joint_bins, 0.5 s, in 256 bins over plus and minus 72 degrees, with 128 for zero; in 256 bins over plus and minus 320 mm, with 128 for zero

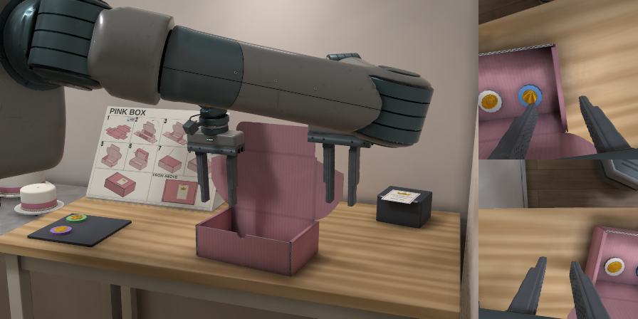R joints 72 48 -74 99 76 -91 35, 636 -301 175, 7 2 -100, -23 97 0, 36. L joints 90 15 -110 96 83 -70 97, 600 15 118, 8 2 -100, -25 97 0, 64. Torso joints 768. Base. Camera -368 -933 529, 72 66 -23, 67 -74 0

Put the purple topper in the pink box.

128 128 128 128 128 128 128 71 129 160 122 165 114 126 160 127 128 128 128 128
